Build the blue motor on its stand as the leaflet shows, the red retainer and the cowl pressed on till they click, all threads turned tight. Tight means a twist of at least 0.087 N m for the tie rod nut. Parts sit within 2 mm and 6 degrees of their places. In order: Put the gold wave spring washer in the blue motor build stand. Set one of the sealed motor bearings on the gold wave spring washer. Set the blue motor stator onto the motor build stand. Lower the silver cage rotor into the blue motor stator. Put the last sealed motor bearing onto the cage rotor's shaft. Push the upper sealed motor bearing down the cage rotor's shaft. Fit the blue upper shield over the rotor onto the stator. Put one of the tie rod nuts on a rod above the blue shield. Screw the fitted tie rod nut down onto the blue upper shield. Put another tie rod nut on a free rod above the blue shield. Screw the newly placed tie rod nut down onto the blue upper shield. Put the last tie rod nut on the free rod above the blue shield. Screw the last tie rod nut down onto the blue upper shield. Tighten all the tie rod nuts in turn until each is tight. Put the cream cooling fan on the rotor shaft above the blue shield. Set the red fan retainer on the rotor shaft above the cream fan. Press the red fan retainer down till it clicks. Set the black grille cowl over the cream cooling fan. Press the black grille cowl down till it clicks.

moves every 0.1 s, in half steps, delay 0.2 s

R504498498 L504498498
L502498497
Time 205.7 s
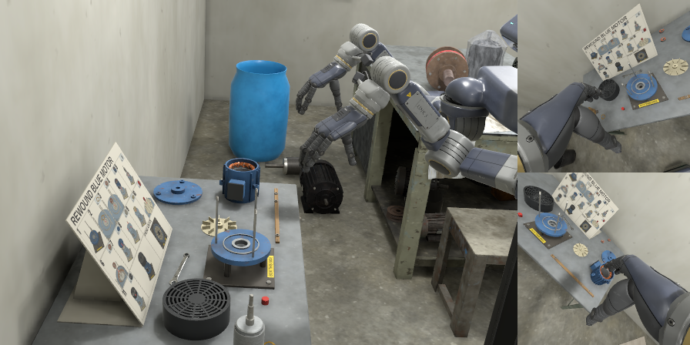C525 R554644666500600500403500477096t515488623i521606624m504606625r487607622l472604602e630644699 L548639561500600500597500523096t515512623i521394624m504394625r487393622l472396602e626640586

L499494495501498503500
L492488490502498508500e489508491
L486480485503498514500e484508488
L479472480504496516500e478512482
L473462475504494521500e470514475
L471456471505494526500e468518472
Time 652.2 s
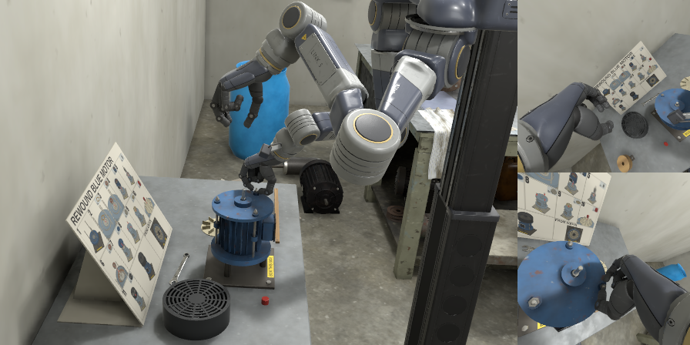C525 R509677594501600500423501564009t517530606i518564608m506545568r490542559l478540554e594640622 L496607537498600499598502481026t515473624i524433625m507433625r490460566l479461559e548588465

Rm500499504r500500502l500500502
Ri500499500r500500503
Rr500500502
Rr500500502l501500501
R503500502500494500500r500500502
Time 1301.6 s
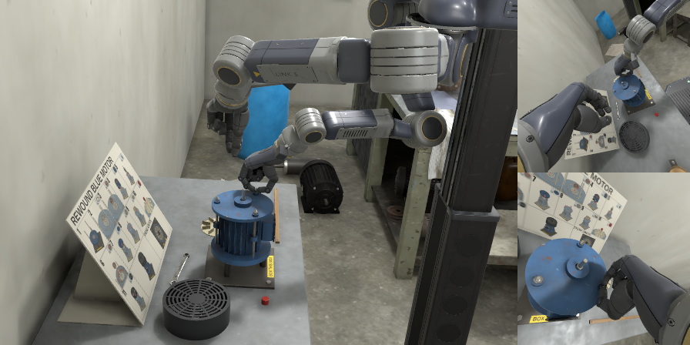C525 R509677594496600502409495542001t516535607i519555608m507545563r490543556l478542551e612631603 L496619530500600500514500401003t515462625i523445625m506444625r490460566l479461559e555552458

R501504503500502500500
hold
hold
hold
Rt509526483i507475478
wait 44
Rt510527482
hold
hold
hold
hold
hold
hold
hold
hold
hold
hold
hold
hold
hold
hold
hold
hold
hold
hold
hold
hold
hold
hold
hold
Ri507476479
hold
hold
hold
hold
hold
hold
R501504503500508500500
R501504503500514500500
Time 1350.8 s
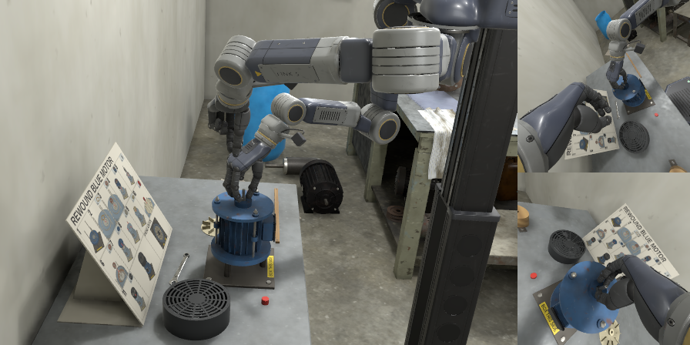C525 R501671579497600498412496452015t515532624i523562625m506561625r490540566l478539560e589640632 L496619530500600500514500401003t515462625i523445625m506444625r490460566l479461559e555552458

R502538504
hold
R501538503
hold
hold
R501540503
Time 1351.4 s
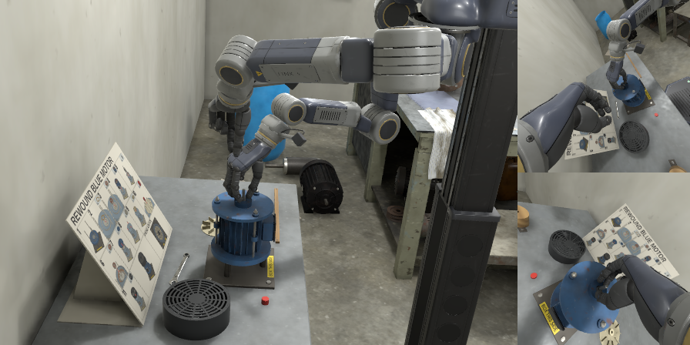C525 R501671579497600498412496452014t515532624i523562625m506561625r490540566l478539560e589640632 L496619530500600500514500401003t515462625i523445625m506444625r490460566l479461559e555552458

R501542503t499497501
R502544504t499497501
Rt499498502
R502546504
Rt499497502
R501546503
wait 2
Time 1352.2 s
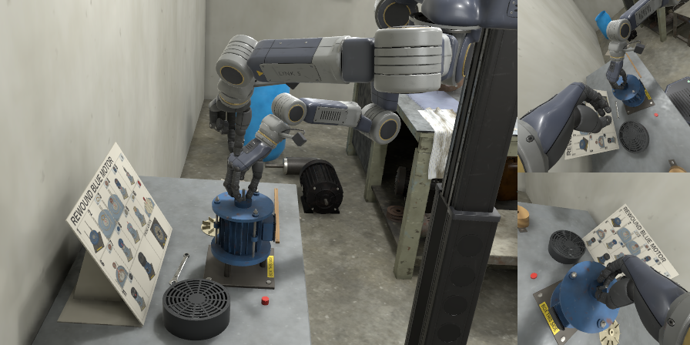C525 R501671579496600497412496452014t515533625i523562625m506561625r490540566l478539560e589640632 L497619530500600500514500401003t515462625i523445625m506444625r490460566l479461559e555552458

R502548504
R502550504t499497501
hold
R502552504t499496501
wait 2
R502544504
R502536504
R501528503
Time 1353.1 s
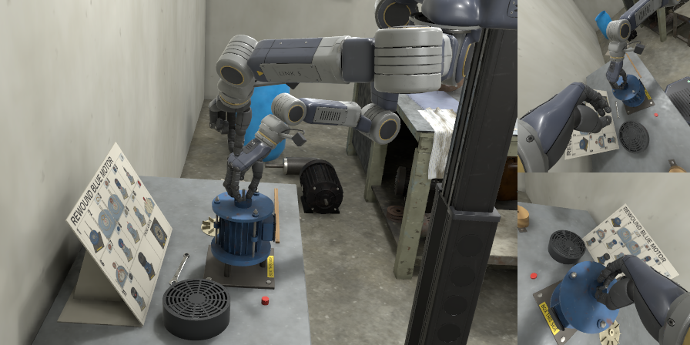C525 R501671579497600498412496452014t515532624i523562625m506561625r490540566l478539560e589640632 L497619530500600500514500401003t515462625i523445625m506444625r490460566l479461559e555552458

R501520503
R502512504
R505504503
R505496503
R505488503
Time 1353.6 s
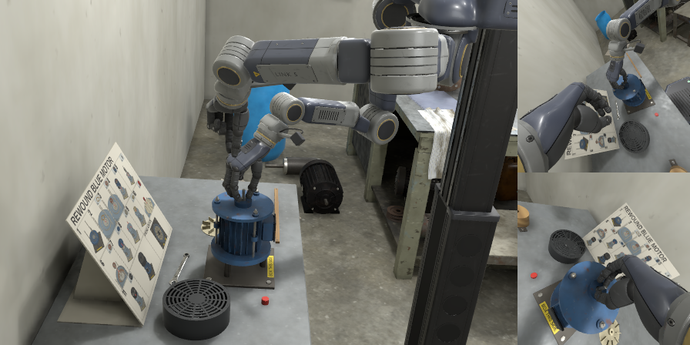C525 R501671579498600498412497452015t515531625i523562625m506561625r490540566l478539560e589640632 L495619529500600500514500401003t515462625i523445625m506444625r490460566l479461559e555552458

Rt499500500
R503496502t501502499
Rt501503499
hold
hold
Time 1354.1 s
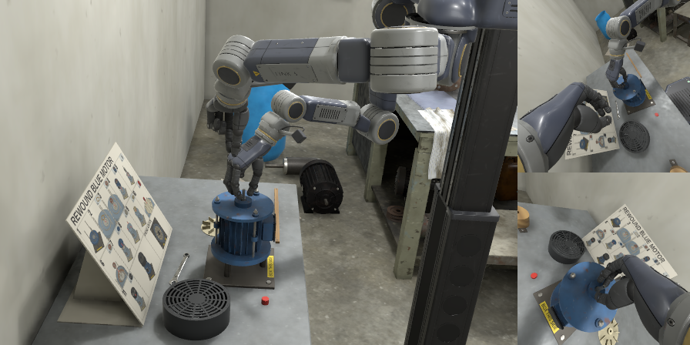C525 R501669579497600498412497452017t514530625i523562625m506561625r490540566l478539560e589640632 L496619530500600500514500401003t515462625i523445625m506444625r490460566l479461559e556552458

hold
hold
R502502501
hold
hold
hold
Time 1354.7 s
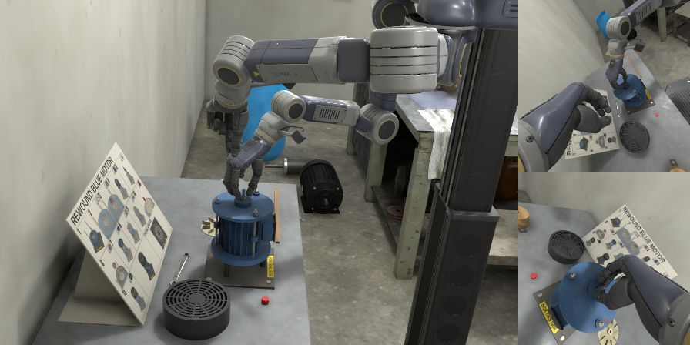C525 R501669579497600498412496452015t515531625i523562625m506561625r490540566l478539560e589640632 L495619530500600500514500401003t515462625i523445625m506444625r490460566l479461559e556552458

R501486503
R502470504
R503460502
R503458502
R502470501
hold
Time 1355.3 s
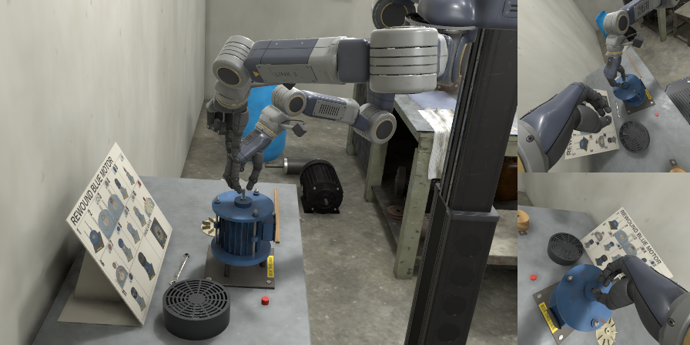C525 R501664579497600498412496452015t515531625i523562625m506561625r490540566l478539560e587640633 L495619530500600500514500401003t515462625i523445625m506444625r490460566l479461559e556552458

hold
hold
Rt500499500i500502501
Rt500490502i500513503m499494496
Rt500478502i498526503m499482476
Rt500465500i495536499m500481459
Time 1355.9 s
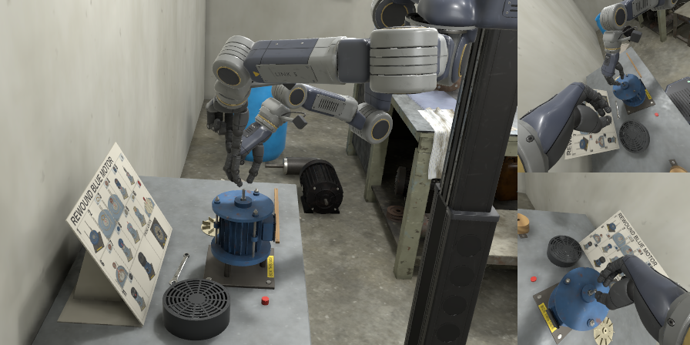C525 R501660579497600498412496452016t515531625i524563626m506561625r490540566l478539560e585640633 L495619530500600500514500401003t515462625i523445625m506444625r490460566l479461559e556552458

Rt501469498i494530496m501490459
Rt501479497i495519495m501499477
Rt500488497i496508497m500500491
Rm500500495
Rm500501496
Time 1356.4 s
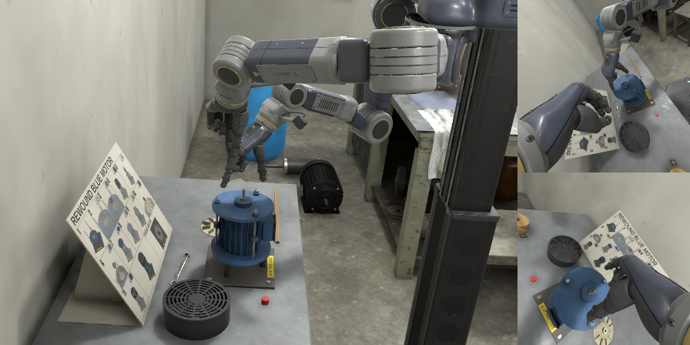C525 R501661579497600498412496452066t516493624i517604624m506543579r490540566l478539560e585640633 L495619530500600500514500401003t515462625i523445625m506444625r490460566l479461559e556552458

hold
hold
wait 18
R510504487500488500500t500508501i499485502
R518508474500474500500t500511501i499481497
R521512466500462500500t500513501i500484496
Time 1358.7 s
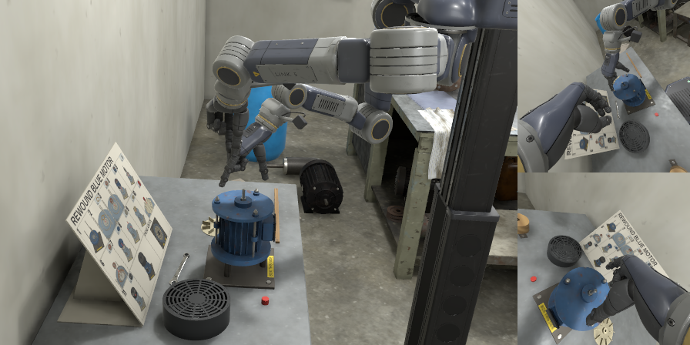C525 R501661579497600498412496452072t515488623i516606623m506544575r490540566l478539560e585640633 L495619530500600500514500401003t515462625i523445625m506444625r490460566l479461559e556552458

R521516466501454498500t500511497i501487485
R517516471501448498500t500511491i501489486
R515516479500446500500t501514483i501489489
R512516484500446500500i501490495
R510516487500446500500t501511490i501491499e454492514
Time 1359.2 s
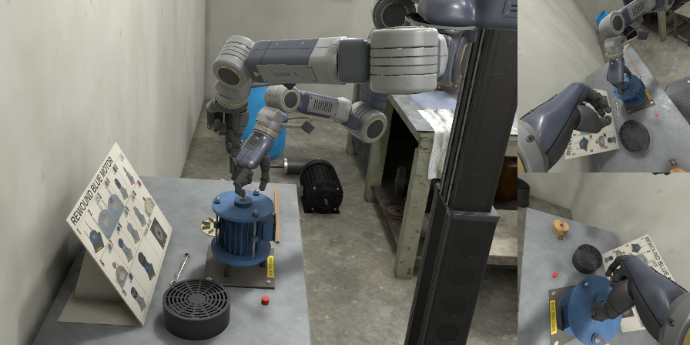C525 R506665570499600498440498420038t515508619i516578610m506544575r490540566l478539560e581640633 L496619529500600500514500401003t515462625i523445625m506444625r490460566l479461559e556552458

R509516489500446500500t501511496i501492500
R507516492500446500500t501510499
R507514492500446500500t501510500i501495500
R505514496502446501500
R504512498502450501500t499496499i500497499m500500499
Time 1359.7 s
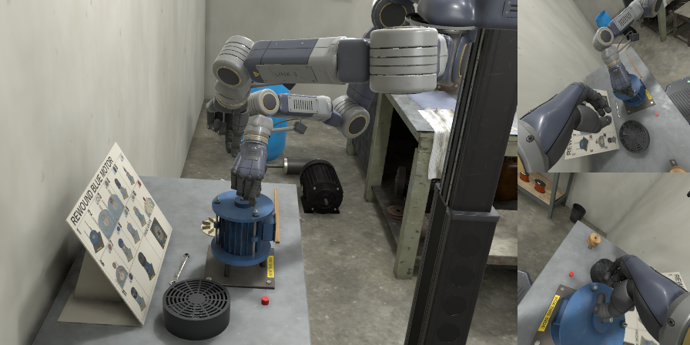C525 R508669566499600499483499401017t517524606i517567608m506544575r490540566l478539560e570637636 L495619530500600500514500401003t515462625i523445625m506444625r490460566l479461559e556552457

R503510499500458500500t499498498i500495498m500500497r500500498l501500498
R504508500500470500500t500501500i499500500m500499500r500501500l501500500
R503508502500482500500t501503501i500501501m500500501r500500501
R503508502t501504501r500500501l500500501
R503506502500498500500t500501499i500498499
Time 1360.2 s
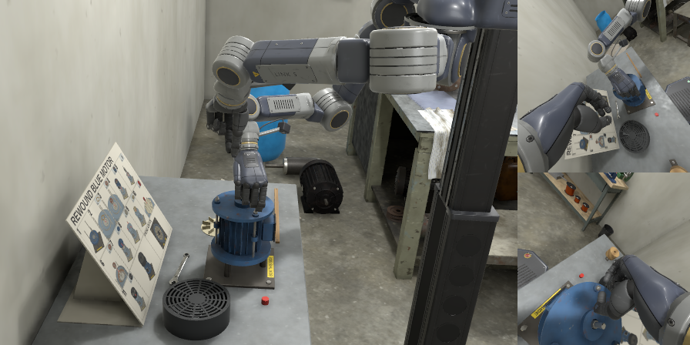C525 R508673565500600500526500404010t517528606i518562607m506543573r490540565l479539559e558633637 L495619529500600500514500401003t515462625i523445625m506444625r490460566l479461559e556552457

R503504502t500502500i500500499
Rt500501500i500501500
Ri500501500
hold
hold
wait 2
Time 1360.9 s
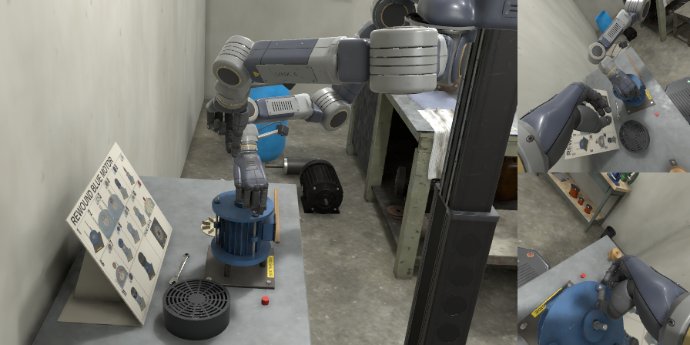C525 R508674565500600500528500404008t518531607i518564607m506544574r490540566l479539560e557633636 L495619530500600500514500401003t515462625i523445625m506444625r490460566l479461559e556552457

R503496502
hold
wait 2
R502504501498502499500
R502508501497502498500
R502508504496502500500
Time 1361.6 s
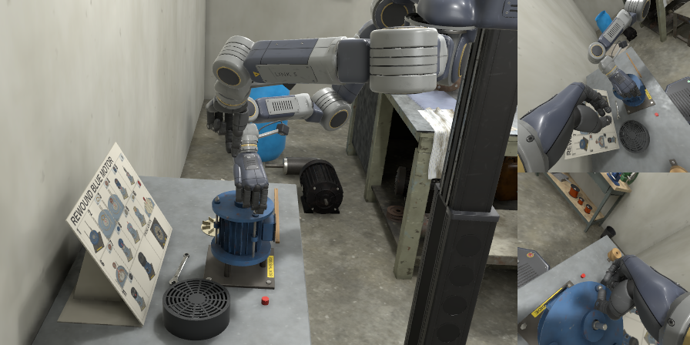C525 R508674565500600500528500404008t518531607i518564607m506544574r490540566l479539560e557633636 L495619530500600500514500401003t515462625i523445625m506444625r490460566l479461559e556552457

R502508504496502500500
R502508501497502498500
R502508501498502499500
hold
hold
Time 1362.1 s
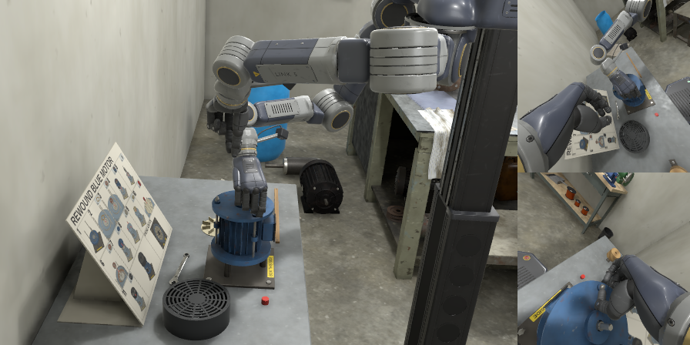C525 R508677565501600496526496404008t518531607i518564607m506544574r490540566l479539560e558633636 L496619530500600500514500401003t515462625i523445625m506444625r490460566l479461559e556552457

hold
Rt500505500i500496501
R503498502
Ri500495500
Ri501494500
Rt500496500
Ri501495500
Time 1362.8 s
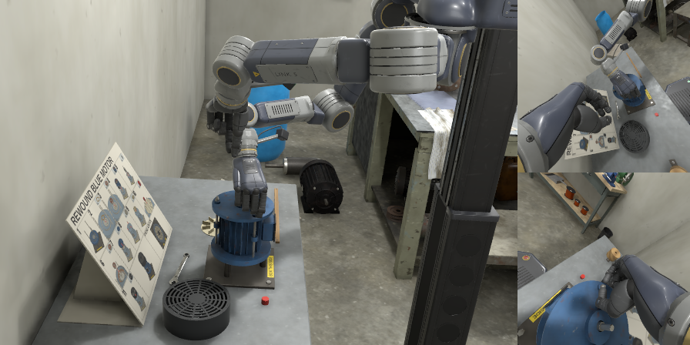C525 R508677565501600496526496403002t517535607i518560608m506544574r490540566l479539560e559634636 L495619530500600500514500401003t515462625i523445625m506444625r490460566l479461559e556552457

Ri500495500
Rt500502499i500498498m500500499
Rt500505498i500497497m500500497r500500497l500500497
Ri501497497m500500497l501500497
Rt501504499i501496498m500500497r500500497
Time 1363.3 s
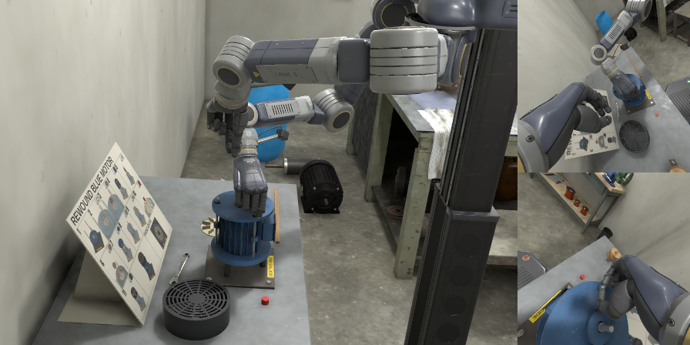C525 R509677564501600496526496404003t517531607i519555609m506544574r490540566l479539560e559634636 L496619529500600500514500401003t515462625i523445625m506444625r490460566l479461559e556552457

Rm500500497r500500497l501501497
Rt500503499m500500497r500500497
Rm500500497r500500497
Rm500500497r500500497l500500498
Rm500500497r500501498
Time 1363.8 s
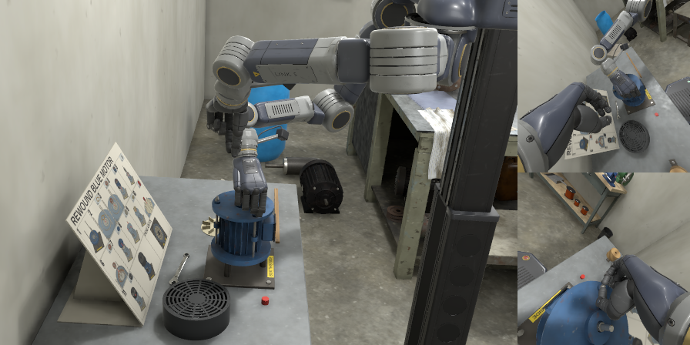C525 R508677565501600496526496403000t518535606i519555608m506544569r490540561l479540555e559634636 L495619529500600500514500401003t515462625i523445625m506444625r490460566l479461559e556552457

hold
Rm500501498r499501499l500501499
hold
hold
Rr500501499
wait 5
R502500504t500506497i501492496
R502502504t501511494i502488492
Rt502513493i503486491r500501499l500500499
R502504504t502514493i503485491m500500499
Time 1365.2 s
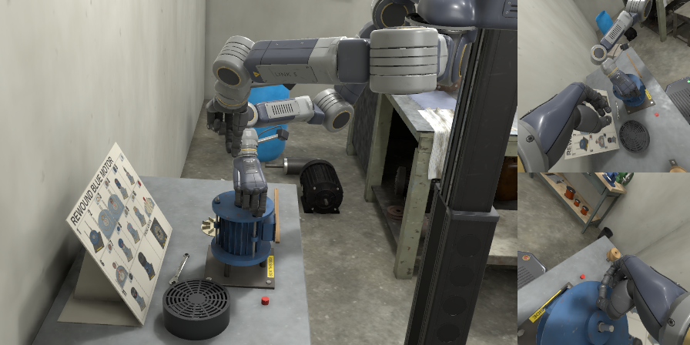C525 R508677565501600496526496403000t518535606i519555608m506545565r490542558l478541553e559634636 L495619529500600500514500401003t515462625i523445625m506444625r490460566l479461559e556552458

R502504504498500499500l500501499
Rm500500498r500501499
hold
hold
Rt502519488i504481486
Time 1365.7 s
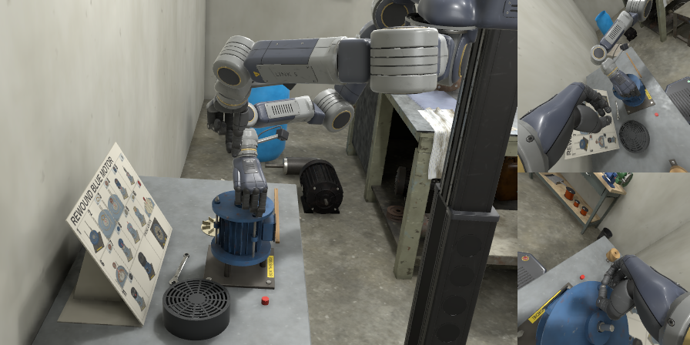C525 R509677565501600495526495404000t518535606i519555608m506545563r490543557l478542551e559634636 L496619530500600500514500401003t515462625i523445625m506444625r490460566l479461559e556552458

Rt503520488i505480486m500500501
Rt503521487i505479485r500499501
Rl501499501
Rt503522486i505478484m500500501
hold
Rt503523485i505478482
hold
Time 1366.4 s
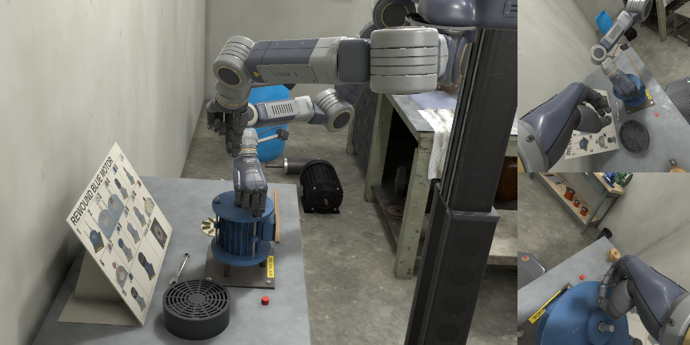C525 R509677565501600495526495404000t517535606i519555609m506545564r490542557l479541552e559634636 L496619529500600500514500401003t515462625i523445625m506444625r490460566l479461559e556552458

R502504504500502500500t503524484i505477481r499501499l500501499
R502504504500512500500
R502504504500524500500t504525483i506476480m500500499
R501504503500530500500
R501504503500530500500t504526482i506475479
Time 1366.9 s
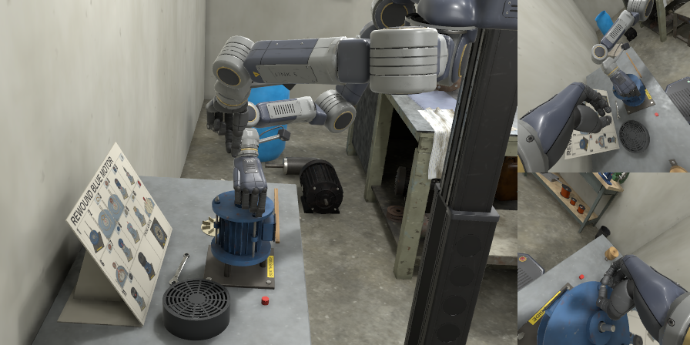C525 R509677565501600495520495402000t517535606i519555609m506545564r490543557l478542551e560634636 L495619529500600500514500401003t515462625i523445625m506444625r490460566l479461559e556552458

R501504503500528500500
R501504503500528500500
R501504503500530500500
R500504504500528500500
R501504503500518500500
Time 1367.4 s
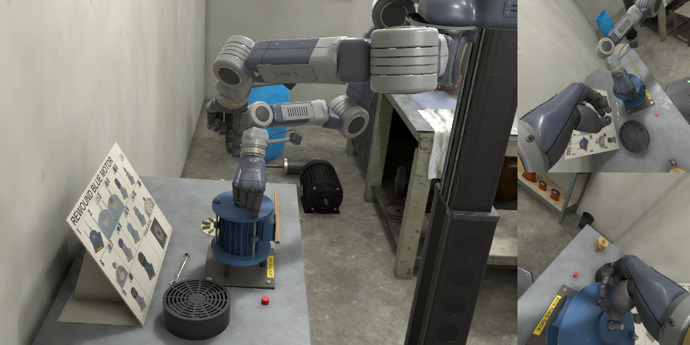C525 R508677565500600495493495400000t517535607i519555609m506545563r489543557l478542551e569637636 L496619530500600500514500401003t515462625i523445625m506444625r490460566l479461559e556552458

R501504503
hold
hold
R501504503500516500500
R501504503500532500500
R501504503500538500500
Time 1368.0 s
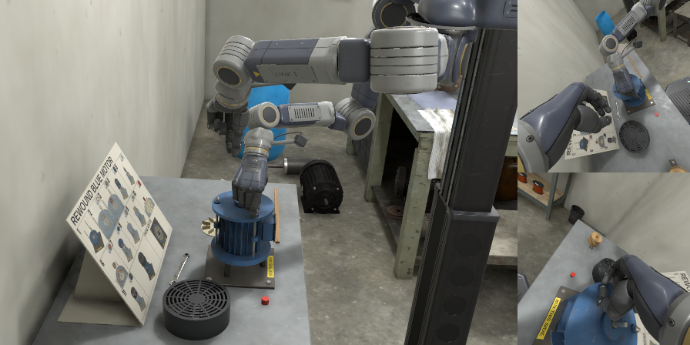C525 R508677565499600495482495402000t517535607i519555609m506545563r489543557l478542551e573638635 L496619530500600500514500401003t515462625i523445625m506444625r490460566l479461559e555552458

R501504503500538500500
R501504503500540500500
R501504503500540500500
R501504503500538500500
R501504503500536500500
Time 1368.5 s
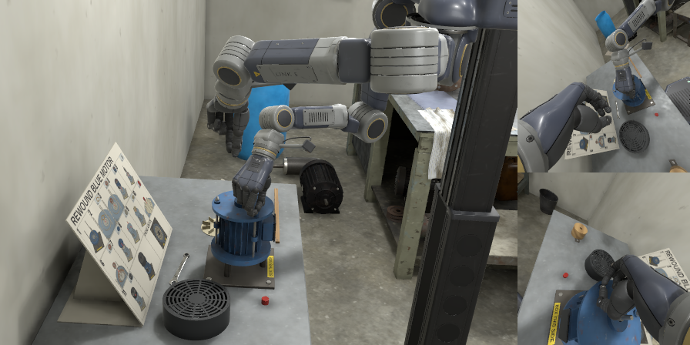C525 R508677565498600496451495413000t516535607i519555609m506545563r489543557l478542551e583640634 L496619530500600500514500401003t515462625i523445625m506444625r490460566l479461559e555552458

R501504503500524500500
hold
hold
hold
hold
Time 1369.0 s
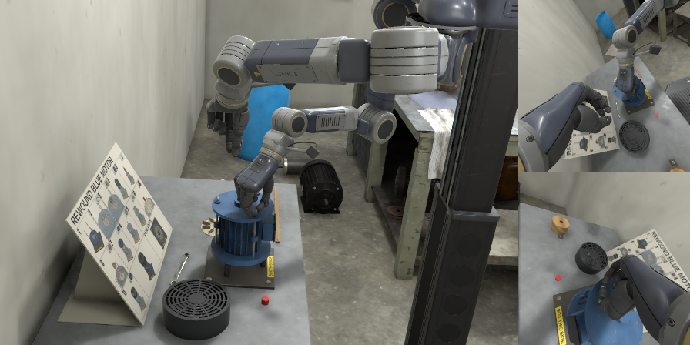C525 R508677565497600497432495427000t517535607i519555609m506545563r489543557l478542551e587640633 L496619530500600500514500401003t515462625i523445625m506444625r490460566l479461559e555552458

hold
hold
hold
hold
hold
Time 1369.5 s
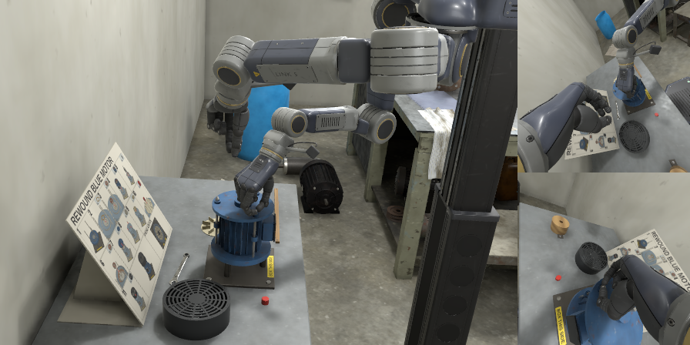C525 R508677565497600497432495427000t517535607i519555609m506545563r489543557l478542551e587640633 L496619530500600500514500401003t515462625i523445625m506444625r490460566l479461559e555552458

hold
hold
hold
Rt505526481r500500499
hold
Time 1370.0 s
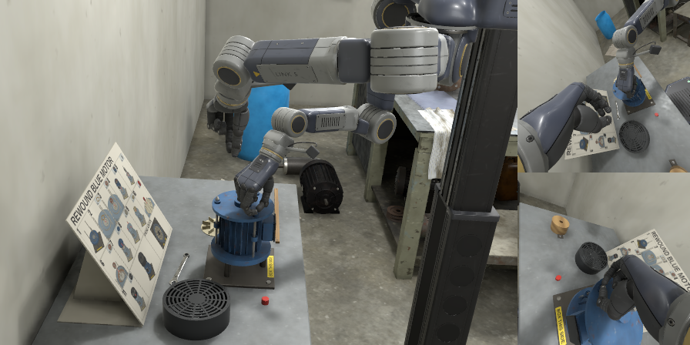C525 R508677565497600497432495427000t517535607i519555609m506545563r489543557l478542551e587640633 L496619530500600500514500401003t515462625i523445625m506444625r490460566l479461559e555552458

hold
hold
hold
hold
hold
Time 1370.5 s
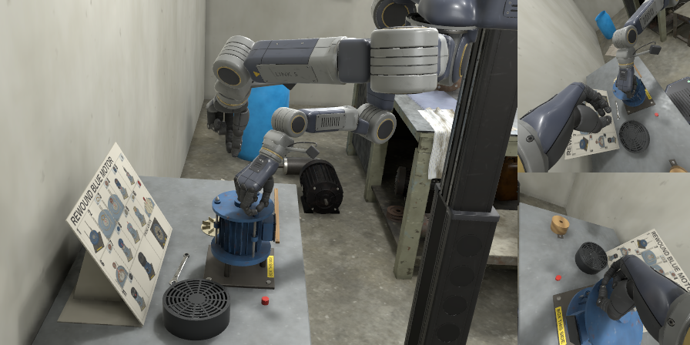C525 R508677565497600497432495427000t517535607i519555609m506545563r490543556l478542551e587640633 L496619530500600500514500401003t515462625i523445625m506444625r490460566l479461559e555552458

hold
hold
hold
hold
hold
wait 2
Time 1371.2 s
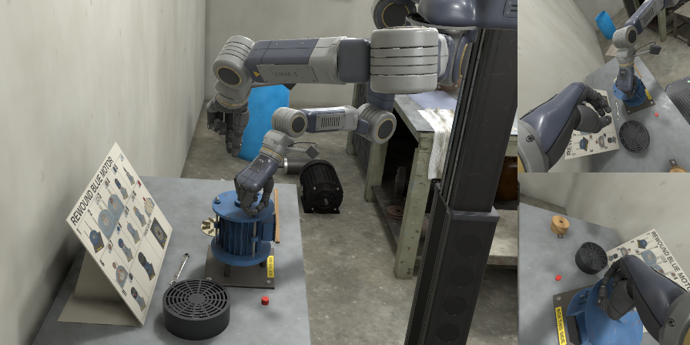C525 R508677565497600497432495427000t517535607i519555609m506545563r490543556l478542551e587640633 L496619530500600500514500401003t515462625i523445625m506444625r490460566l479461559e555552458

R501504503500514500500
R501504503500528500500
R501504503500534500500
R501504503500534500500
R501504503500534500500
R501504503500532500500
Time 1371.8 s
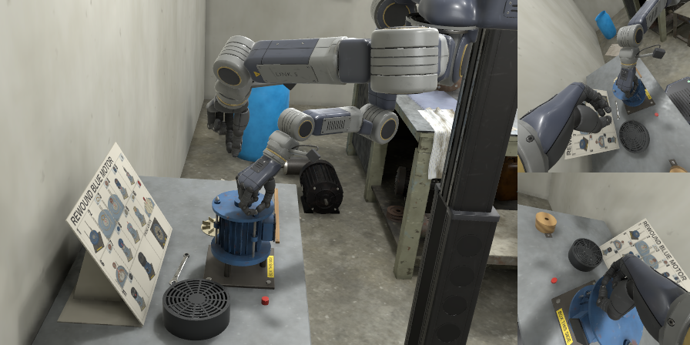C525 R508677565496600497419495442000t517535607i519555609m506545563r490543556l478542551e589640633 L496619530500600500514500401003t515462625i523445625m506444625r490460566l479461559e555552458

R501504503500520500500
R501504503498508499500
hold
hold
hold
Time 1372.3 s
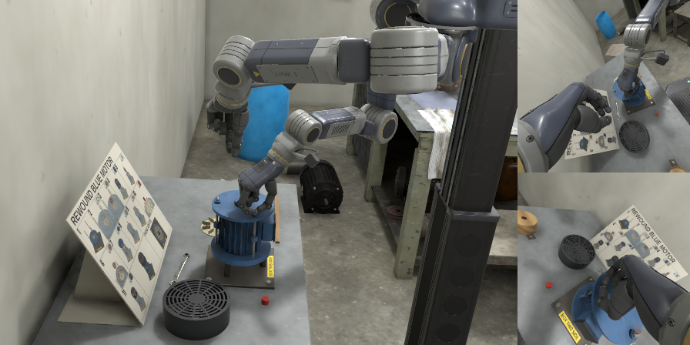C525 R508677565496600498410495458000t517535607i519555609m506545563r490543556l478542551e589640633 L496619530500600500514500401003t515462625i523445625m506444625r490460566l479461559e555552458

hold
hold
hold
hold
hold
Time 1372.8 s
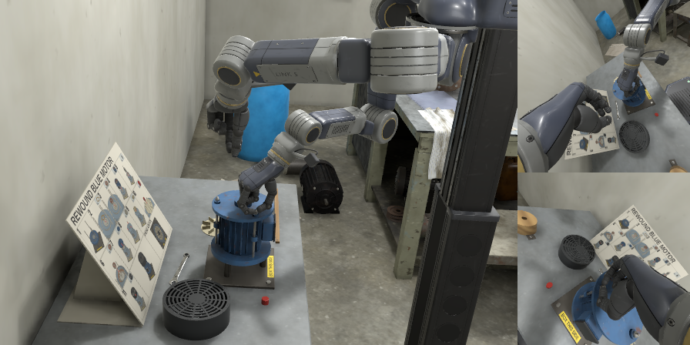C525 R508677565496600498410495458000t517535607i519555609m506545563r490543556l478542551e589640633 L496619530500600500514500401003t515462625i523445625m506444625r490460566l479461559e555552458

hold
hold
hold
hold
hold
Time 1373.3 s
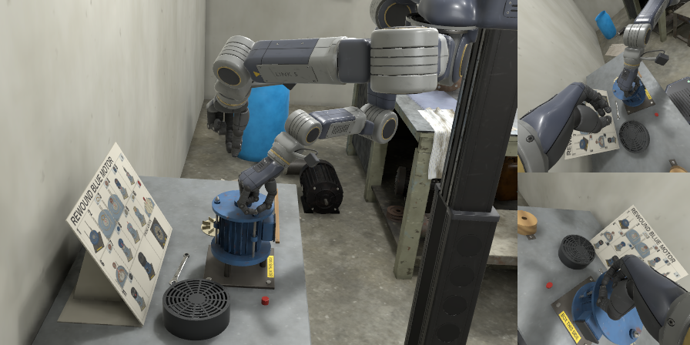C525 R508677565496600498410495458000t517535607i519555609m506545563r490543556l478542551e589640633 L496619530500600500514500401003t515462625i523445625m506444625r490460566l479461559e555552458

hold
hold
R501504503500512500500
R501504503500524500500
R501504503500528500500
R501504503500528500500t507526481
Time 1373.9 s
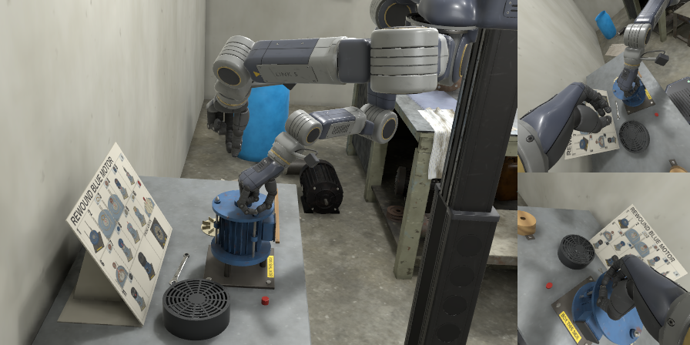C525 R508677565496600498408495461000t516535607i519555609m506545563r490543556l478542551e588640633 L496619530500600500514500401003t515462625i523445625m506444625r490460566l479461559e555552458

R501504503500518500500
hold
hold
hold
hold
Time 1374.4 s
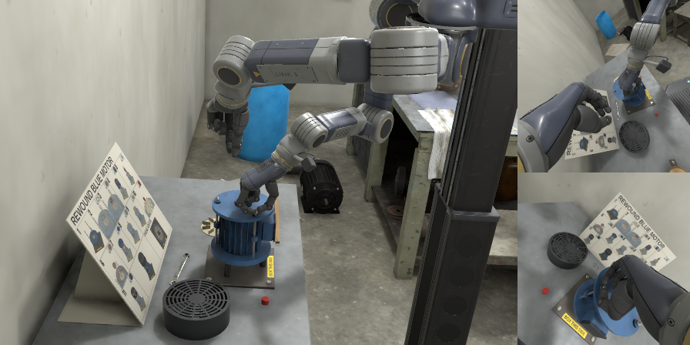C525 R508677565495600498403495477000t515535607i519555609m506545563r490543556l478542551e586640633 L496619530500600500514500401003t515462625i523445625m506444625r490460566l479461559e555552458

Rt508525482i506476480
Rt508521486i505479484m500500499l500500499
R500502504t508517490i504483488
Rt508515491i503485489
Rt508513493i503487491
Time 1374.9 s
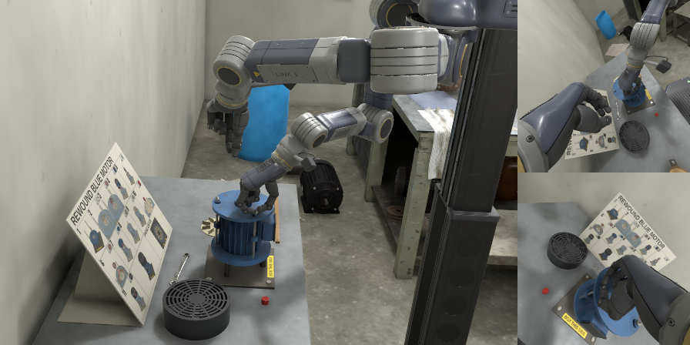C525 R508677565495600498403495477000t515535607i519555609m506545563r490543556l478542551e586640633 L496619530500600500514500401003t515462625i523445625m506444625r490460566l479461559e555552458

Rt508512493i503488492
Rt506511494i502489493
hold
Rt503508496i501492495
R502500501500502500500t500503499i499497499
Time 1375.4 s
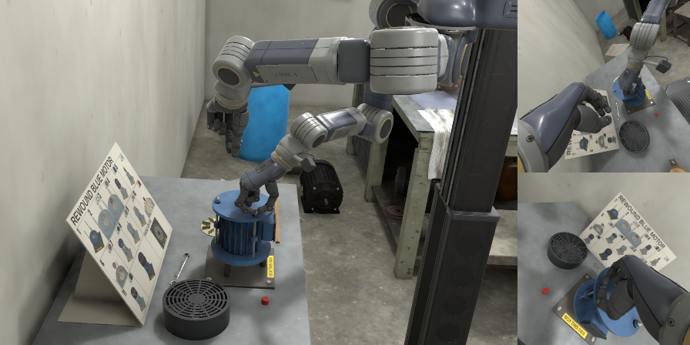C525 R508677565495600498403495477001t518534607i519555609m506545562r490543556l478542550e586640633 L496619529500600500514500401003t515462625i523445625m506444625r490460566l479461559e555552458

Rt498499500i498501500
Rt499498500i500502500
Rt499496500i499504500
Rt500495500i499505500
Ri499508500m500499505r500498504l501498503
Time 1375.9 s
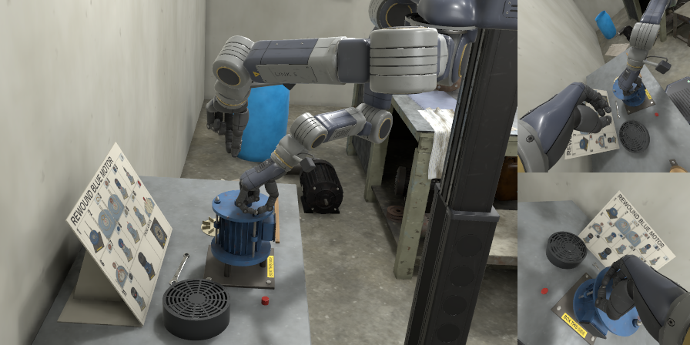C525 R508677565495600499403495478002t519533607i519555609m506545562r490543556l478542550e585640633 L495619530500600500514500401003t515462625i523445625m506444625r490460566l479461559e555552458

Rt499500499i499506499m500499506r500499504l500499503
Ri500503499m500500506r500498507l501498506
Rm500500506l500499503
Rt500501500m500500506r500500504l501498503
Rr500500502l501499503
